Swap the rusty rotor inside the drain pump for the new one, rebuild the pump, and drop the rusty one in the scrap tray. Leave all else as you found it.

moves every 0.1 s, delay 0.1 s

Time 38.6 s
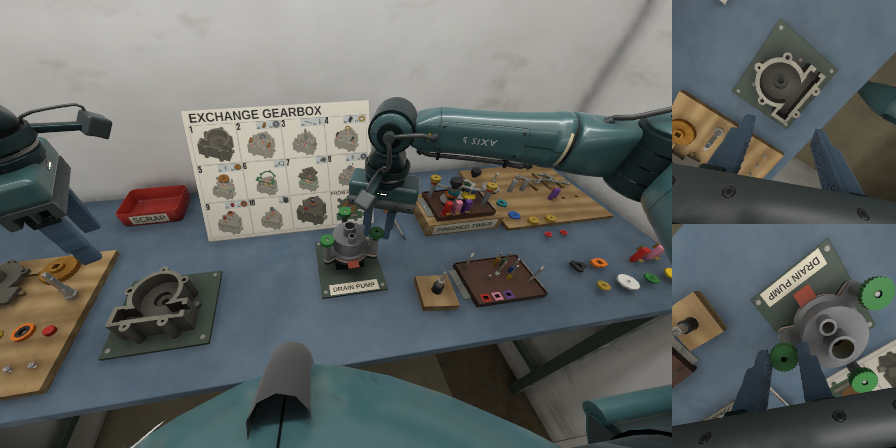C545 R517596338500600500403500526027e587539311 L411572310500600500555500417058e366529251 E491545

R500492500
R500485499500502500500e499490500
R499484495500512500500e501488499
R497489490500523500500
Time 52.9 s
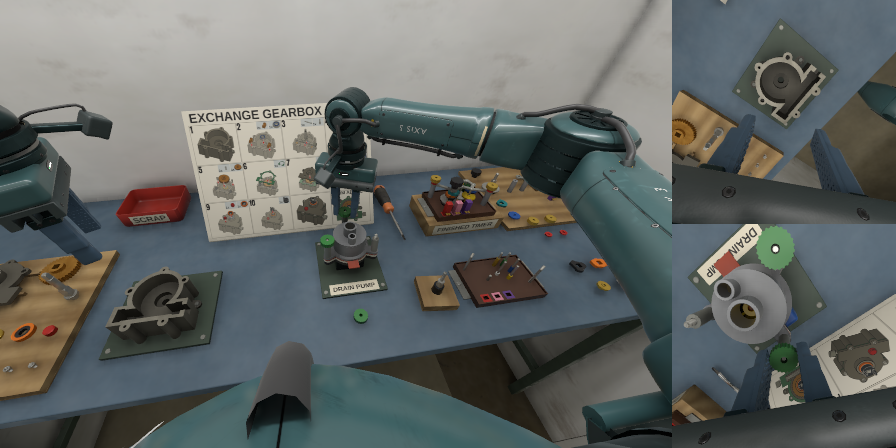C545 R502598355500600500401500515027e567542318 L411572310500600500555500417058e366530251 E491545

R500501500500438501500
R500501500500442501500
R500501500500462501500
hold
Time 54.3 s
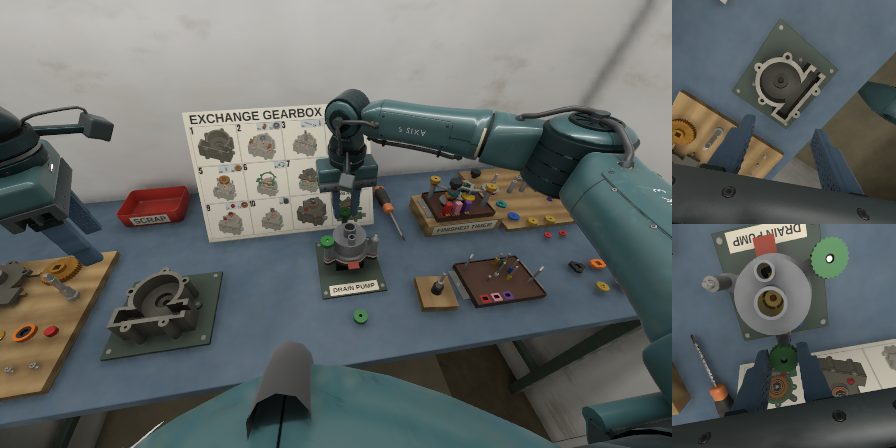C545 R502599355500600500400500493030e567542318 L411572310500600500555500417058e366530251 E491545

R500499500500562500500
R500500500500562500500e501497500
R500500500500562499500
R500500500500562499500
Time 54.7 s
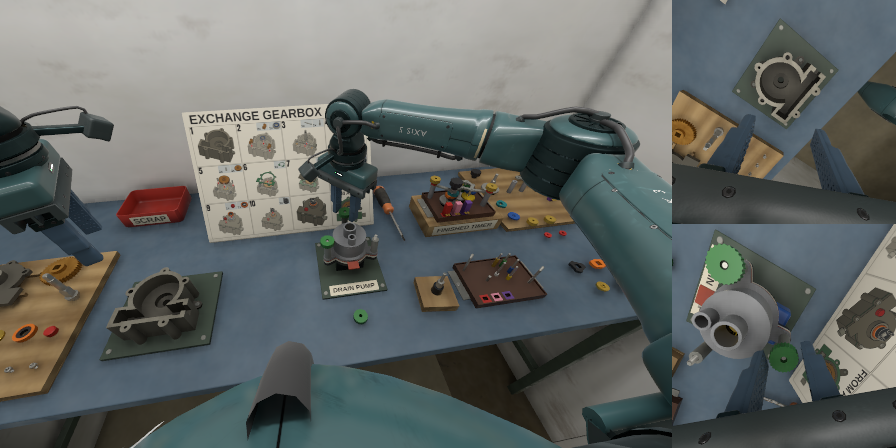C545 R502599356500600500431500572035e567542318 L411572310500600500555500417058e366530251 E491545

R500499499500561500500
R500500500500562500500
R500500500500562500500
R499500500500562499500
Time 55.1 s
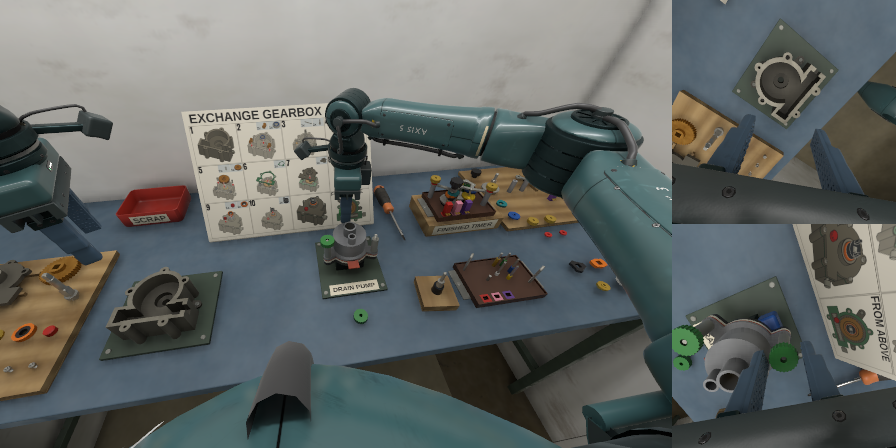C545 R502598356500600500512500599035e567542318 L411572310500600500555500417058e366530251 E491545

R500500500500561499500
R500500500500562500500
R500500500500562500500
R500500500500562500500
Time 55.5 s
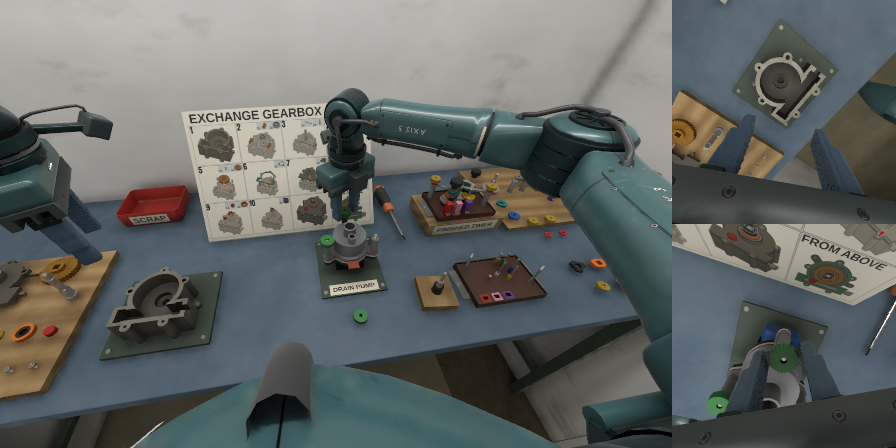C545 R502599355500600500584500554035e567542318 L411572310500600500555500417058e366530251 E491545

R500500500500562499500
R500500500500562499500e500496500
R500500500500561500500
R500500500500562500500
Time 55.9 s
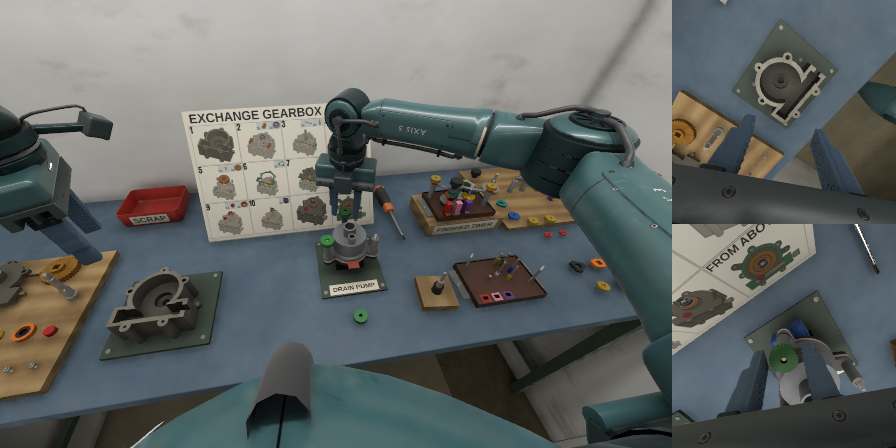C545 R502599355500600500595500469035e567542318 L411572310500600500555500417058e366530251 E491545

R500500500499562500500
R500500500499562499500
R500500500500562499500
R500500500500558499500
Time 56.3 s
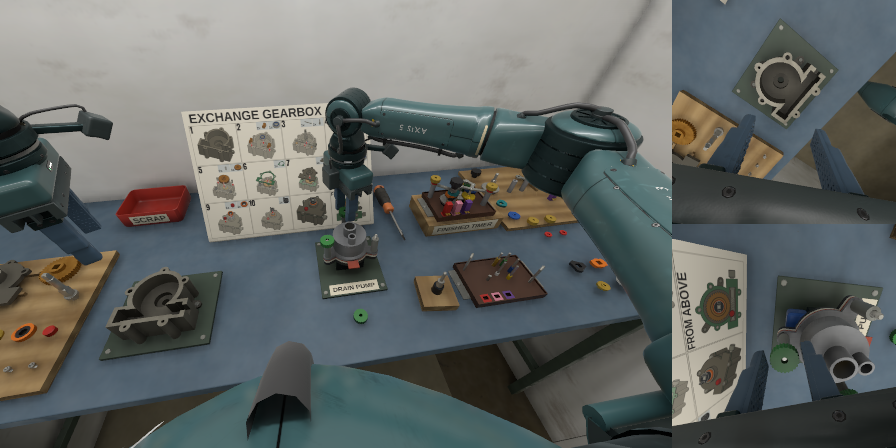C545 R502598355500600500536500407035e567541318 L411572310500600500555500417058e366530251 E491545

R500500500500537500500
R500500500500515500500
hold
hold
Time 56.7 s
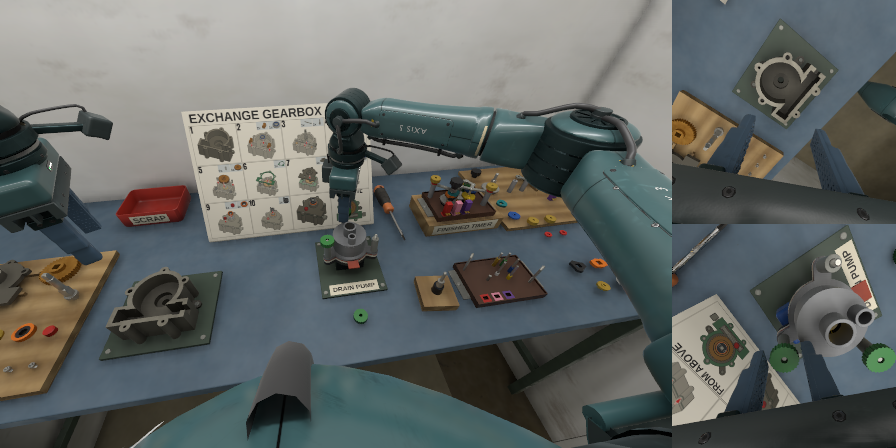C545 R502598355500600500482500402035e567542318 L411572310500600500555500417058e366530251 E491545

R500500500500475500465
R500500500500450501500
R500500500500439501500
R500500500500438501500
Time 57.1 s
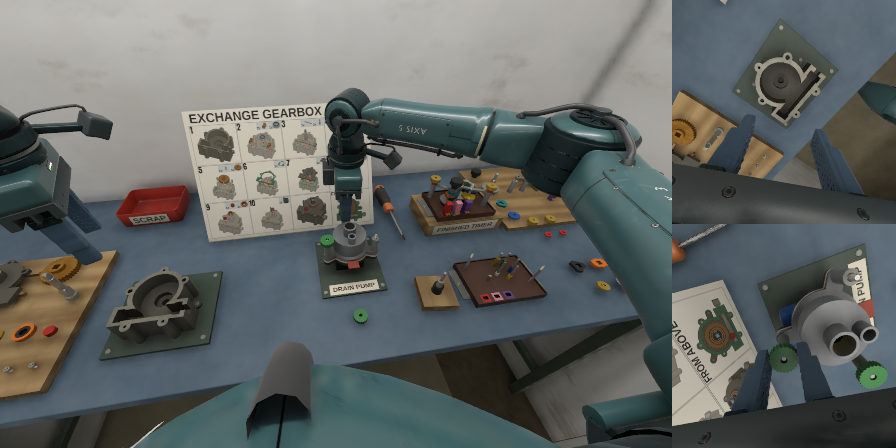C545 R502598355500600500515500401027e567542318 L411572310500600500555500417058e366530251 E491545

R500500500500438500500
R500500500500438501500
R500500500500438501500
R500500500500438501500
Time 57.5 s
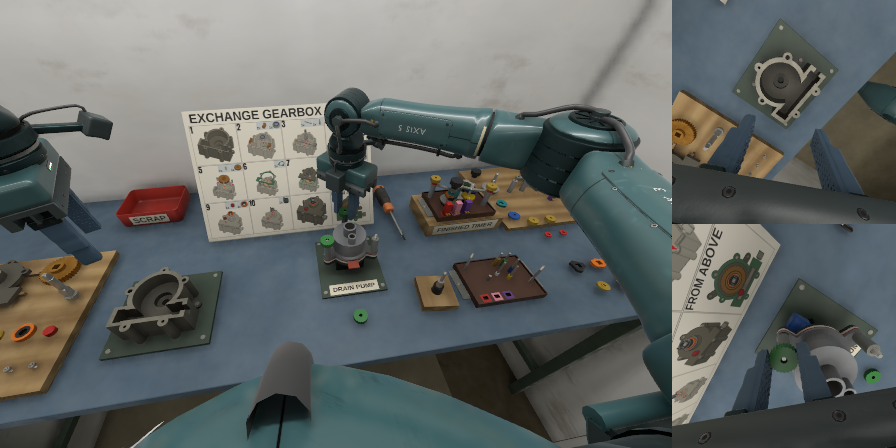C545 R502598355500600500586500449026e567542318 L411572310500600500555500417058e366530251 E491545

R500500500500438501500
R500500500500438501500
R500500500500438502500e502497500
R500500500500438502500
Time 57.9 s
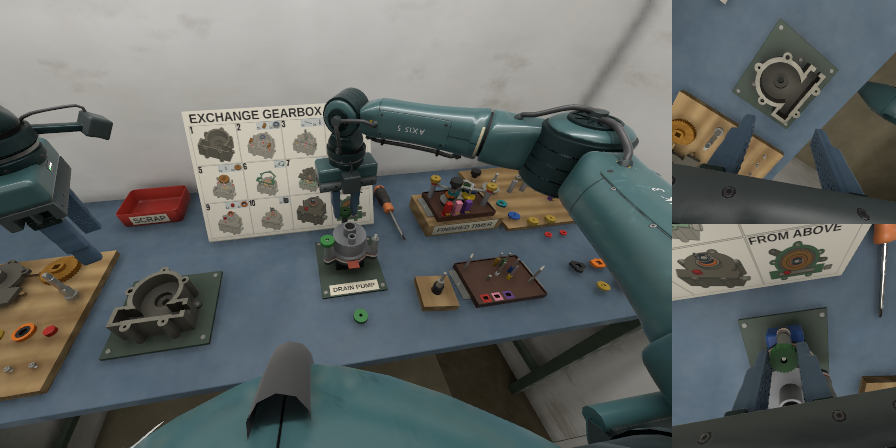C545 R502598355501600500594499534026e567542318 L411572310500600500555500417058e366530251 E491545

R500500500499438501500
R500500500499438501500
R500500500499439501500
R500500500499439501500
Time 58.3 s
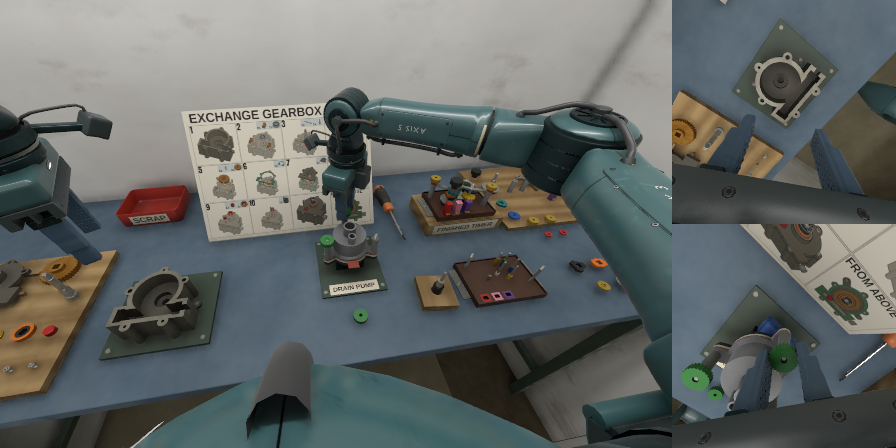C545 R502598355501600501533499594026e567541318 L411572310500600500555500417058e366530251 E491545

R500500500499438501500
R500500500499438501500
R500500500499438501500
R500501500500438501500
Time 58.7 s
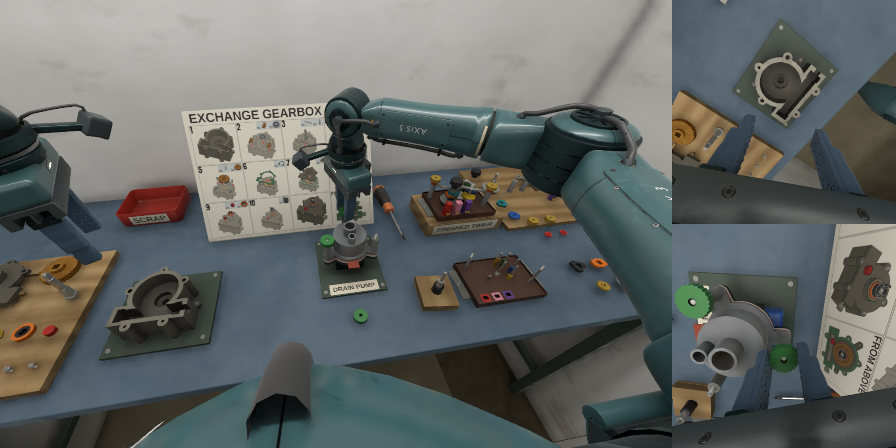C545 R502598355500600501449500586026e567542318 L411572310500600500555500417058e366530251 E491545

R500501500500438501500
R500501500500438501500
R500501500500438501500
R500501500500438501500
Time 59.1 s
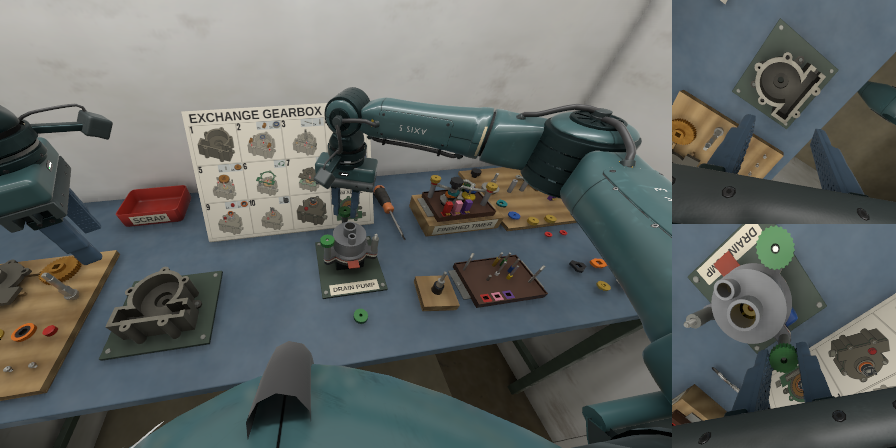C545 R502598355500600500401500515026e567542318 L411572310500600500555500417058e366530251 E491545

R500501500500438501500e501496500
R500501500499442501500
R500501500499462501500
hold
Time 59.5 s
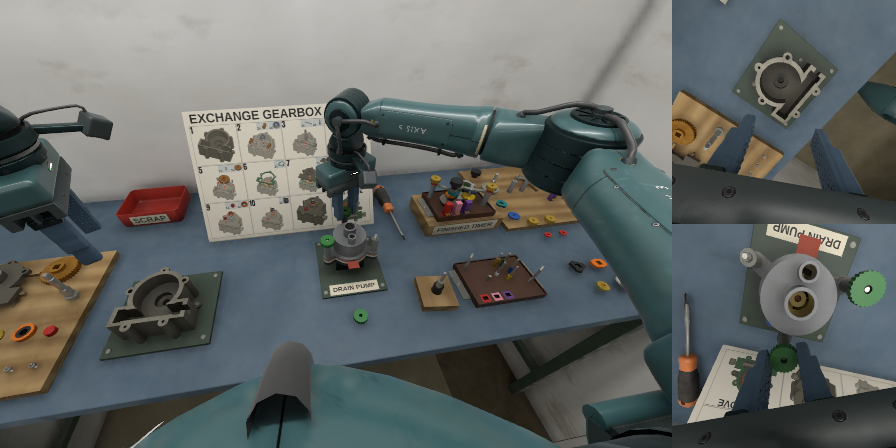C545 R502598355501600500425501434026e567541318 L411572310500600500555500417058e366530251 E491545

hold
hold
R500501500499525501510
R500501500499549500509
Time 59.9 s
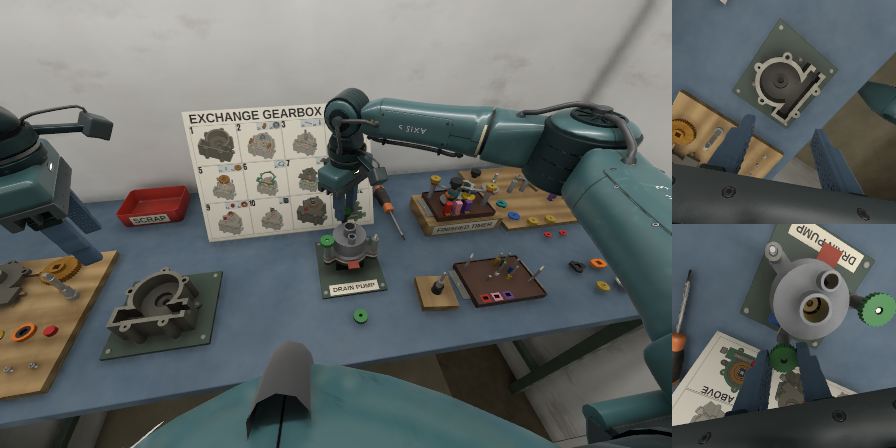C545 R502598355501600500434501425026e567541318 L411572310500600500555500417058e366530251 E491545

R500500500500561500500
R500499500500561500500
R500499500500562500500
R500500500500562500500
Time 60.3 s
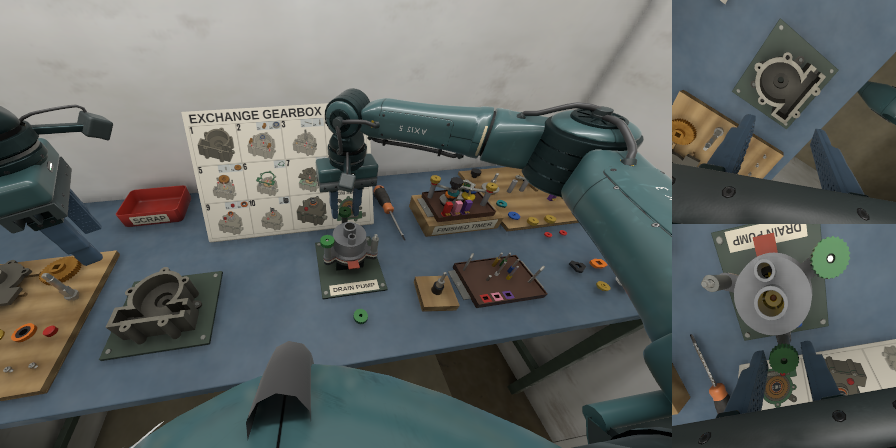C545 R502599355500600500400500492035e568541318 L411572310500600500555500417058e366530251 E491545

R500500500500562499500
R500500500500562499500
R499499500500562500500
R500500500500562500500
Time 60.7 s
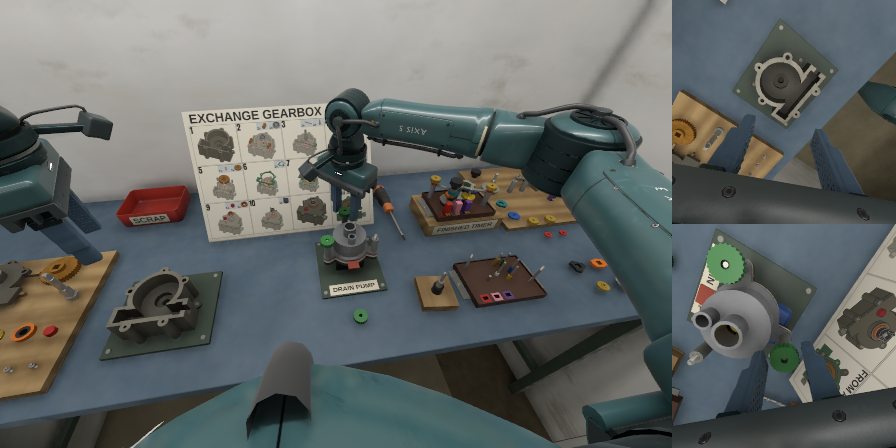C545 R502599355500600500431500572035e567542318 L411572310500600500555500417058e366530251 E491545

R500500500500562500500
R500500500500562500500
R500500500500562499500
R500500500500562499500
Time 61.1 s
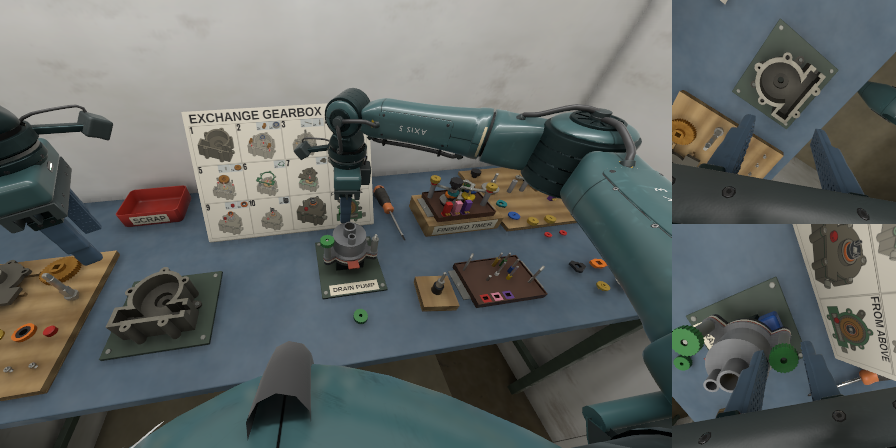C545 R502598355500600500512500599035e567542318 L411572310500600500555500417058e366530251 E491545

R500500500500562500500
R500500500500562500500e501496500
R500500500500562499500
R500499500500562499500
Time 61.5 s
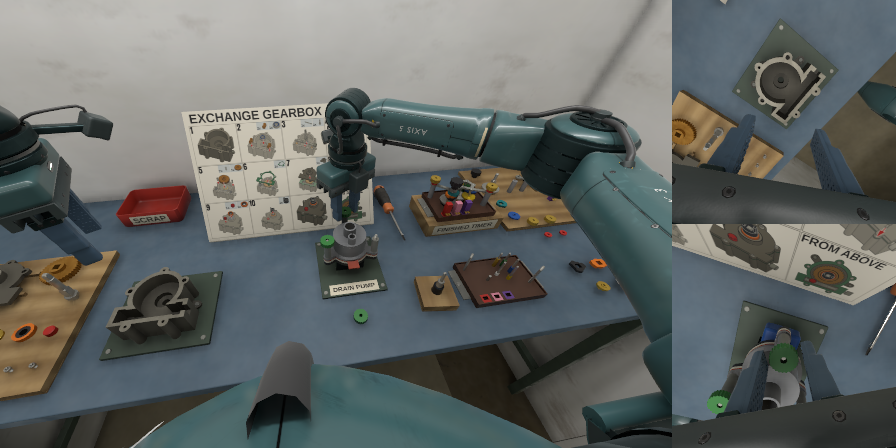C545 R502599355500600500584500554035e567542318 L411572310500600500555500417058e366530251 E491545

R500500500500562500500
R501500500500562500500
R500500500499561499500
R500500500499562499500
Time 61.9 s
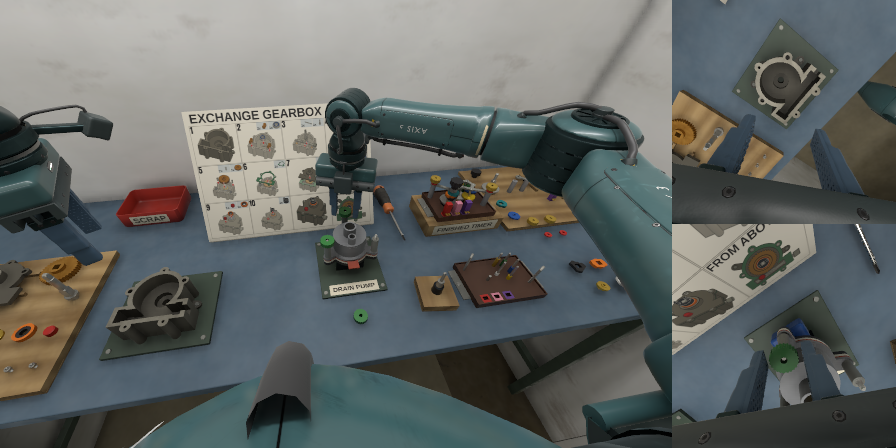C545 R502598355500600500595500469035e567541318 L411572310500600500555500417058e366530251 E491545

R499500500500562499500
R500500500500562500500
R500499500500561500500
R500500500500558499500
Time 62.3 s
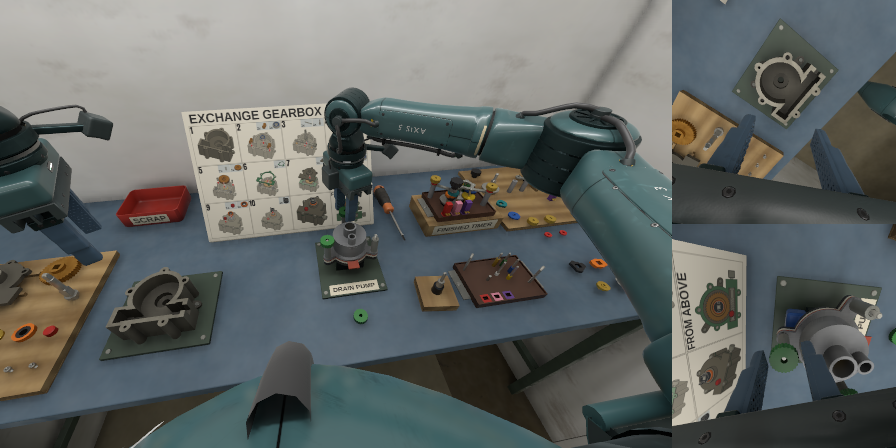C545 R502598355500600500536500407035e567542318 L411572310500600500555500417058e366530251 E491545

R500500500500538499500
hold
hold
hold
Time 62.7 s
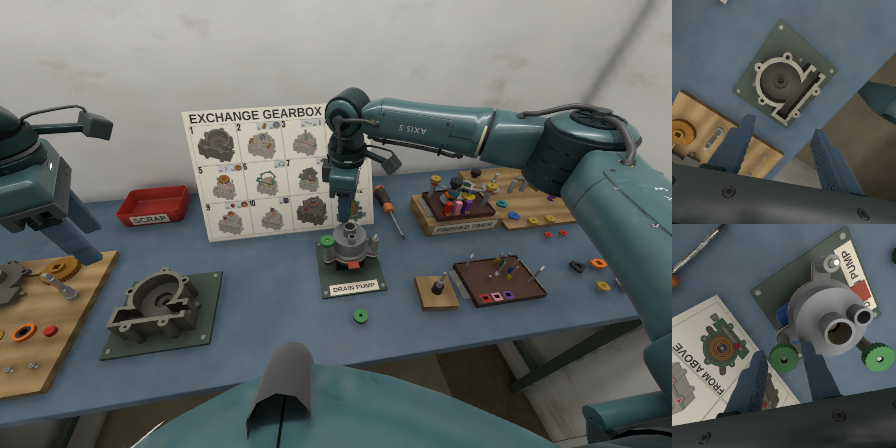C545 R502598355500600500482500402035e567542318 L411572310500600500555500417058e366530251 E491545

R500500500500476500465
R500500500500451501500
R500500500500439501500
R500500500500438501500
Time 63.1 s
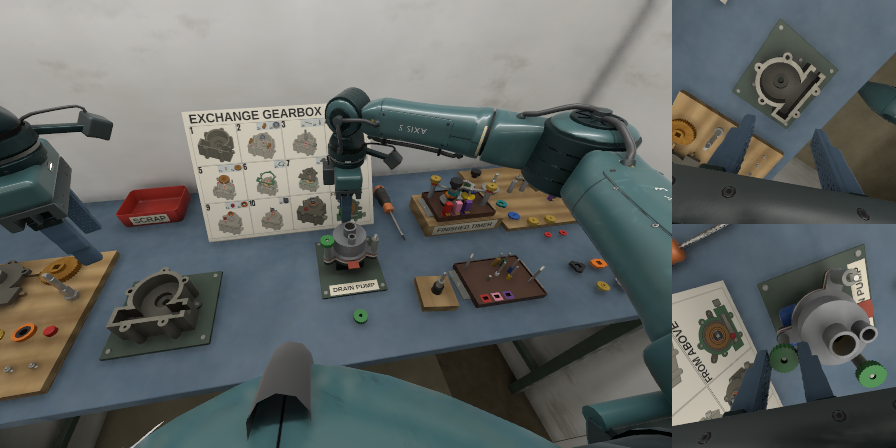C545 R502598355500600500515500401027e567542318 L411572310500600500555500417058e366530251 E491545

R500500500500438500500
R500500500500438501500
R500500500500438501500
R500500500500438501500
